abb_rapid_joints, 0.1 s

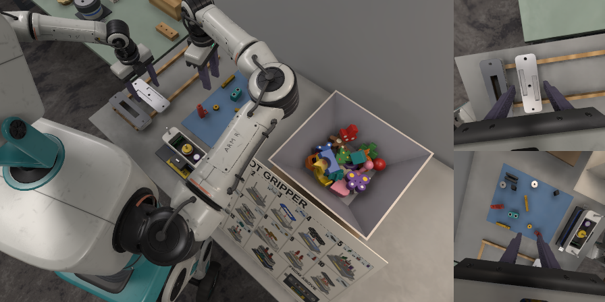R joints 102 19 -101 76 -78 85 -28, 529 -85 169, 0 0 -100, -99 11 0, 42. L joints 98 31 -117 90 -83 68 -55, 496 167 47, 0 0 -100, 93 -36 0, 76. Torso joints 365. Base. Camera 17 -390 900, 37 21 -90, 36 -93 -7
T_ROB_R: MoveAbsJ [101.7,18.7,-101.3,76.4,-77.6,85.3,-27.7], vmax, fine, tool0;
T_ROB_R: g_MoveTo 41.6;
T_ROB_L: MoveAbsJ [97.8,31.1,-116.6,90.0,-82.9,67.7,-55.4], vmax, fine, tool0;
T_ROB_L: g_MoveTo 76.3;
Set_torso [365.2];
Set_base [0.0,0.0,0.0];

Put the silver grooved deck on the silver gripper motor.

T_ROB_L: MoveAbsJ [97.5,31.2,-116.7,90.1,-83.1,67.2,-55.0], vmax, fine, tool0;
